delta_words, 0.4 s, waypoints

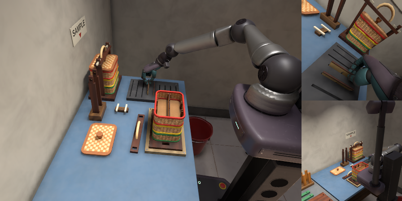R 31 666 979, 1 100 -1, -100 1 5, 0, tips 15 41 124, 21 55 125, 4 55 124, -10 40 66, -21 39 59. Base. Camera 717, 4 63 77, 100 -6 0

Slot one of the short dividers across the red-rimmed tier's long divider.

R right 4 up 83 near 23 tipnear 1 ccw 12t501510496i500496498m500495497r500499501l500500500 B500499500
